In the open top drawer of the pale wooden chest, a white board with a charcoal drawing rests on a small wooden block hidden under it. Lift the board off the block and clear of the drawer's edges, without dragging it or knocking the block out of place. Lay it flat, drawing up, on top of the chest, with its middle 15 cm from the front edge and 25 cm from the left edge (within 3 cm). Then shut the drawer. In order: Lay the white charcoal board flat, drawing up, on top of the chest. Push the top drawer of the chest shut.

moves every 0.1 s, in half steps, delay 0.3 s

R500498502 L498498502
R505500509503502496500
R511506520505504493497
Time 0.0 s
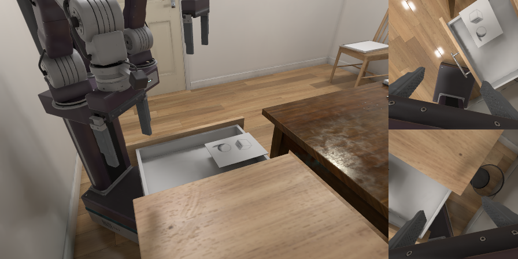C534 R460582355500600500456500410110e419496401 L501556457500600500456500410110e453489499

R521512534508510487500
R531516546514514480493
R537518555519516475500
R539522557519518473494
R541522558519520473500
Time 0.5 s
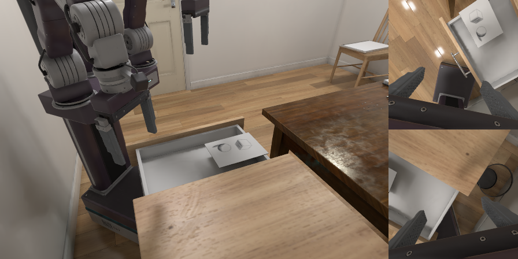C534 R464585361509599506451510414103e419495402 L501556457500600500456500410110e453489499

R542522560519518471495
R543524558521518471500
R541524556521518471495
R541524556521518471500
R541524556519520471495
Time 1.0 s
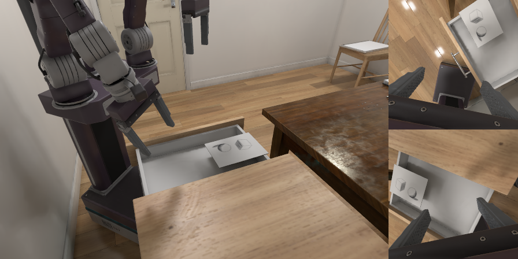C534 R475591376534592519443536426092e417494403 L501556457500600500456500410110e453489499

R541526554519520471500
R540528552521518471497
R540528550521518471500 L500500502
R540530550519518471500
R539532547519520471500
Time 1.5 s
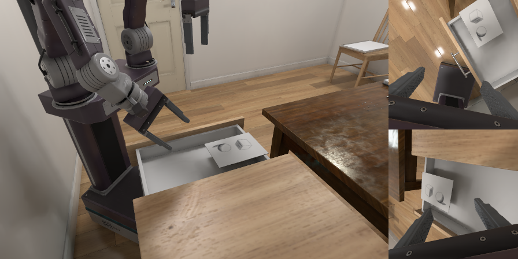C534 R486598389558577527444562445079e420496401 L501556457500600500456500410110e453489499

R537534545519520471500
R538536541519520473500
R536538537519518473500
R535542532519518471500
R534546528519520471500
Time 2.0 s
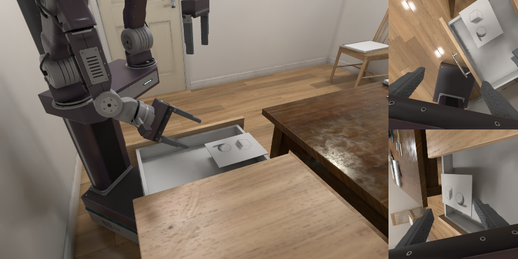C534 R496607401579555527454582467079e432508393 L501556457500600500456500410110e453489499

R528544523517520472500
R522540516514516476500
R514534511511512482500
R507526505508508489500
R503516505503504494500
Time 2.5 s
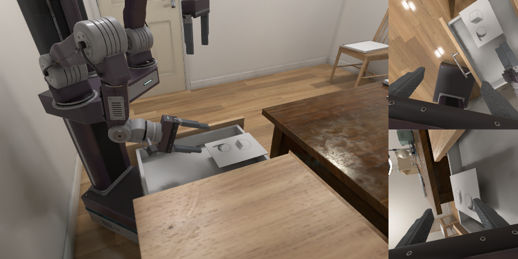C534 R504619407593531520471595487079e448534388 L501556457500600500456500410110e453489499

hold
hold
hold
hold
hold
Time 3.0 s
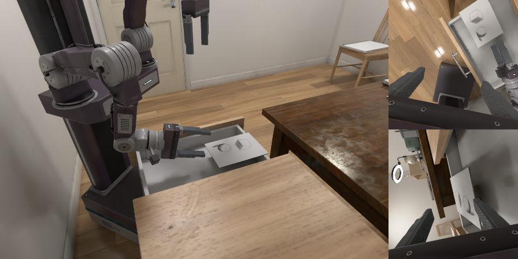C534 R505623408595526518475597491079e451543388 L501556457500600500456500410110e453489499

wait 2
R500508502501500496500
R502520500503500492500
R512530502504500487500
R522530504505500485500
R531522507504500487500
R537514508503500492500
R531506507
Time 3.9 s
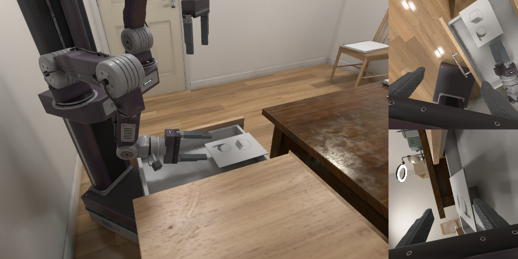C534 R508628408597518519483598494079e453554388 L501556457500600500456500410110e453489499

R521502506500502500460
R508500503500502500460
R498500500500500500460
R494498499500500500460
R492496499498500500461
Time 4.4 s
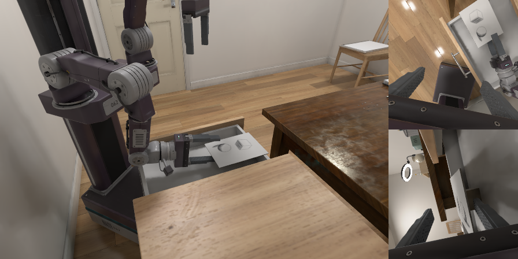C534 R515630410597514518487599496049e456558393 L501556457500600500456500410110e453489499

hold
R498498500500500500500
hold
hold
hold
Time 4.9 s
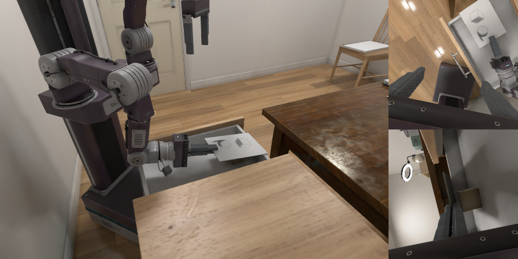C534 R514630409597514518487599496002e455558392 L501556457500600500456500410110e453489499

R498486502
R498472502
R500452500
R500432500
R499410496
R498398486
R497404459
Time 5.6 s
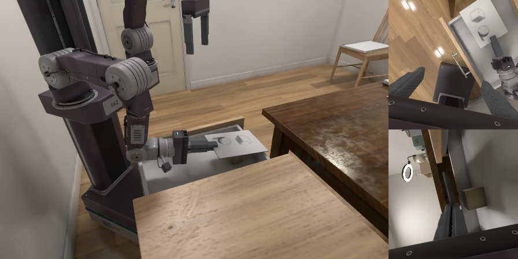C534 R514623409597514518486599495002e455549392 L501556457500600500456500410110e453489499

R494420430500500502500
R492446403497500506500
R493468389497500508500
R492484383497500508500
R492492383497502508500
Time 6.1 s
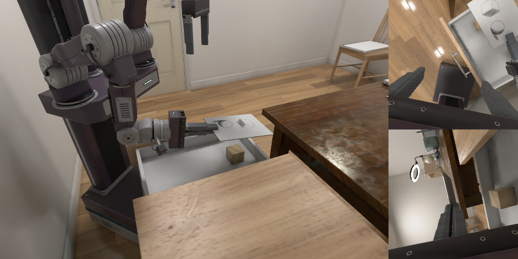C534 R513601399597516518484599495002e443525387 L501556457500600500456500410110e453489499

R492498383496502510500
R492500383496502510500
R490504383494502509500
R491508385496502510500
R492510391496502510500
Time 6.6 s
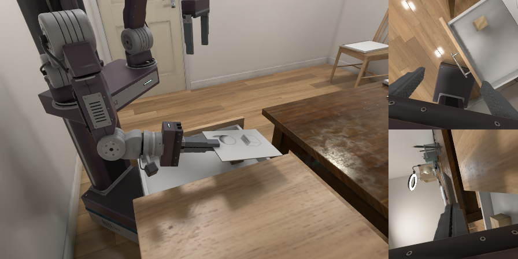C534 R511599368595524519477597492002e430525376 L501556457500600500456500410110e453489499

R493512401497504508500
R494514418497504506500
R497516437
R499516461
R499514480
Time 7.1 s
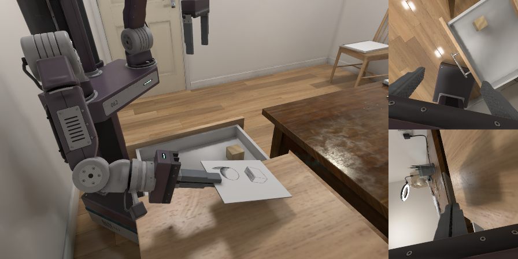C534 R509602340593533517469594490002e425536368 L501556457500600500456500410110e453489499

R499508494498500500500
hold
hold
hold
hold
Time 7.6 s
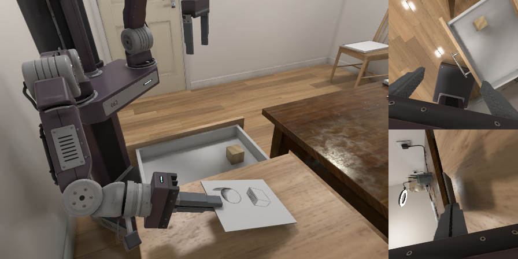C534 R509606332593534516468594489002e424543366 L501556457500600500456500410110e453489499

hold
hold
R501496504
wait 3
R500506502
R500514502
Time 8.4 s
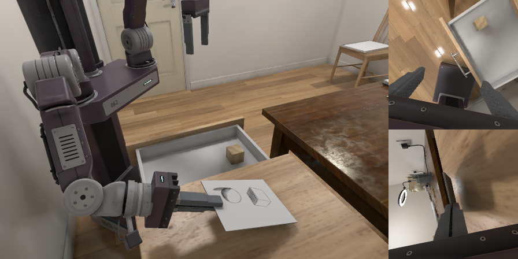C534 R509606332593534516468594489002e424542366 L501556457500600500456500410110e453489499

R499514504
R499510504500500500540
R499506504500500500540
R498500502500500500540
R498498502500500500540
R500496502500500500540
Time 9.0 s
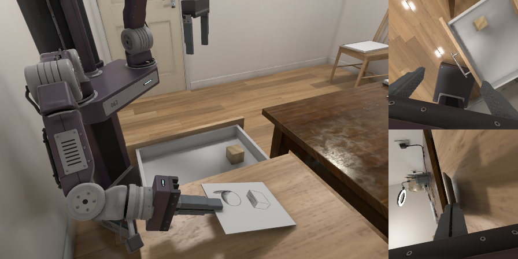C534 R509609332593534517468594489002e425545365 L501556457500600500456500410110e453489499

R500498502500500500540
R500496502500500500525
hold
hold
hold
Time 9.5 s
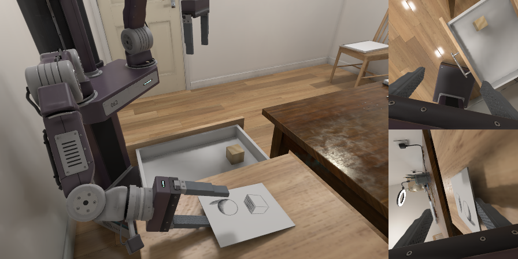C534 R509609332593534517468594489097e425545365 L501556457500600500456500410110e453489499

R500498502497500506500 L493514505
R500500502496500511500 L485534506498500500500
R501502504493500519500 L474560508493500503500
R501504504491500527500 L466578508489500504472
R502504502491500529500 L462596510487500506500
R498504502491500527500 L460604507485500506460
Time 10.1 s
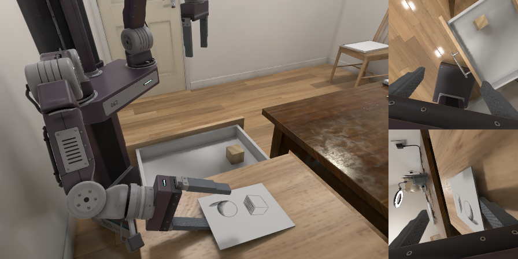C534 R509610332591539516463592487098e425542366 L499561457500600499456500410110e451488500

R494504499492500523500 L463608504485500506461
R487500496493500519512 L465608500485500506460
R467486490 L468610497485500506465
R448470485497500504500 L472612495483500505470
R442444484 L477612492483500505500
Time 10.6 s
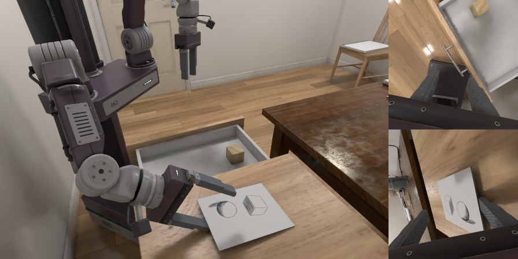C534 R509611332579559512443580481098e428535370 L490587458495599488456487411031e451488501

R448424485 L484610489485500504500
R461422491 L493606485487500504500
R474434496 L497600483489500502500
R486450498 L503586482
R492466501 L505568483
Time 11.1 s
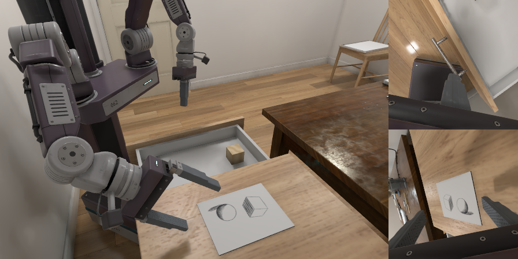C534 R496599328578562511441578479110e420524371 L483617456489596475457473414000e468497490

R496482501 L505546483
L504526487
L503510492
L503502496
hold
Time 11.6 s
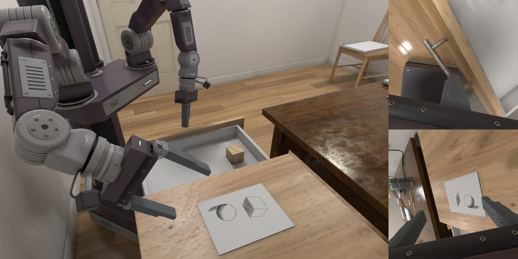C534 R494590327578562511441578480110e418520373 L484635452488595472457470415000e478509481

hold
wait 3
L499498504
hold
hold
hold
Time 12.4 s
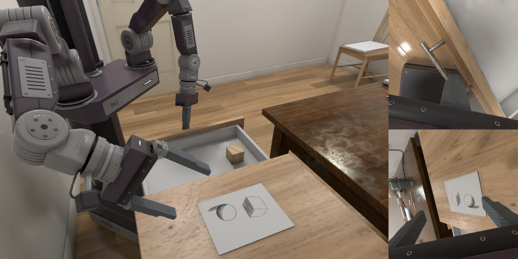C534 R494590327578562511441578480110e418520372 L484636451489595472457470415000e479510481

L502498488
L506498477
L510498467
L513498460498500500500
L520498443494498499500
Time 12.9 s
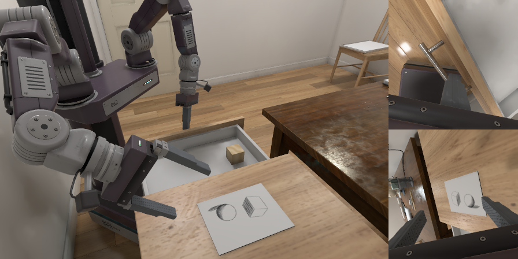C534 R494590327578562511441578480110e418520372 L485636449489595472457470415000e478510480

L527498424492498499500
L532496408488498500500
L536496397486496498500
L539496391484496497500
L539496391483496495500
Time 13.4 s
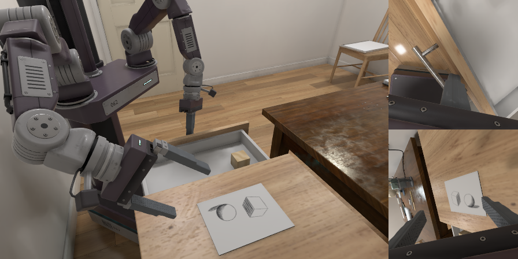C534 R494590327578562511441578479110e418520372 L490636433489594468458466416000e478515474

L537496391483496495500
L537494391483496493500
L536494395483496493500
L535494401485496493500
L531494412487496494500
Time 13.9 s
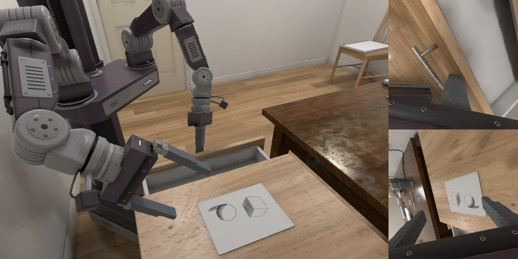C534 R494590327578562511441578479110e418520373 L500636404493589455460457419000e478526465

L527494424491498494500
L521496439
L517496450496500497500
L512496464
L511496473
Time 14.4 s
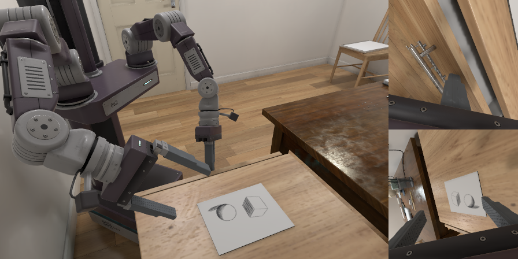C534 R494590327578562511441578480110e418520373 L507636383498585448459452422000e478539458

L507498483
L504498489
L503498494
hold
hold
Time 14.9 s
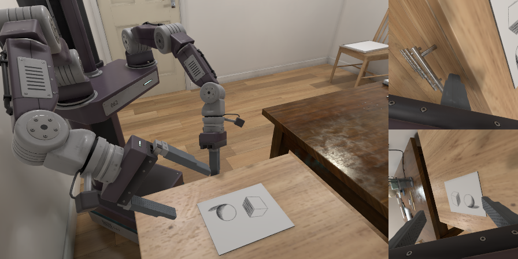C534 R494590327578562511441578480110e418520373 L510636376498585447459452423000e478546456

hold
L495490515498498500514
L488478534498498500540
L482454558500500500540
L478434569500500500540
L479422565500500500540
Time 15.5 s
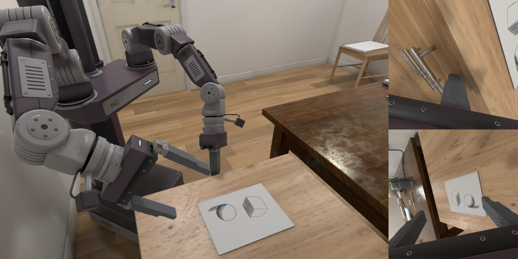C534 R494590327578562511441578480110e418520372 L509635377499585447460451423009e478541457

L481424553502500500540
L486440536502502500530
L490460523
L496480511
hold
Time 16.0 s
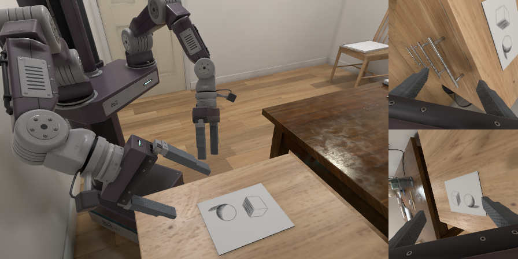C534 R494590327578562511441578480110e418520372 L505618391500585447460451423110e474518466

hold
hold
hold
hold
hold
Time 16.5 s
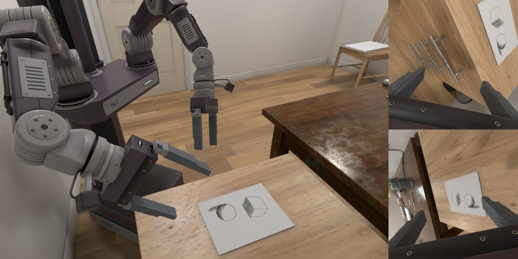C534 R494590327578562511441578480110e418520373 L504615393499585447459451423110e473516468

hold
hold
hold
hold
hold
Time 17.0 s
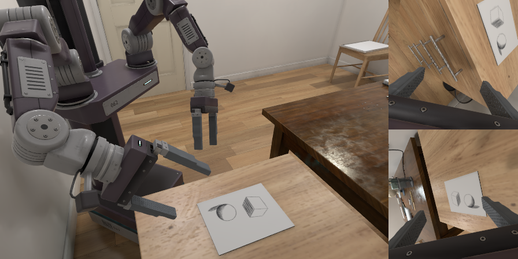C534 R494590327578562511441578480110e418520373 L504615393499585447459451423110e473516468

hold
hold
hold
hold
hold
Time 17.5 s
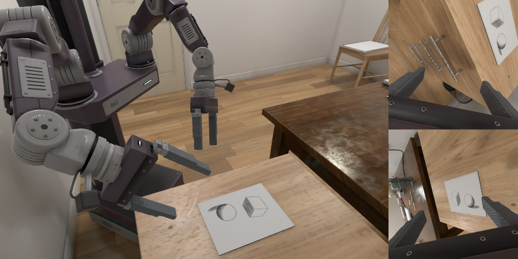C534 R494590327578562511441578480110e418520373 L504615393499585447459451423110e473516468

done
